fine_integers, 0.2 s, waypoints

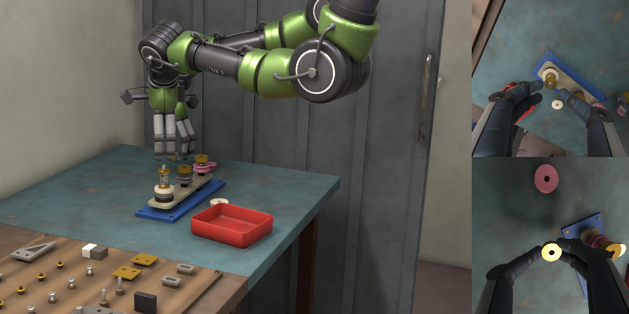R 648 -146 58, -16 5 -99, -95 28 17, 19, tips 0 -19 144, 12 17 144, -12 18 145. L 567 61 137, 0 0 -100, 52 -85 0, 23, tips 0 20 145, 12 -19 146, -12 -19 146. Base. Camera -99 1277 560, 37 -88 -30, -92 -39 2
64847,-14649,5804,18186,-24253,-2090,1886,0,-1867,14363,1151,1699,14435,-1151,1760,14489,56730,6122,13730,30237,8522,-58,2264,0,2035,14546,1152,-1938,14646,-1151,-1938,14646,0,0,0

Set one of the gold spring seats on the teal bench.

64857,-14661,5825,18185,-24256,-2096,335,0,706,13125,1152,-388,13442,-1151,-621,13315,56890,6099,11825,30239,8522,-60,2320,0,2098,14587,1152,-1902,14668,-1151,-1902,14668,10,6,3
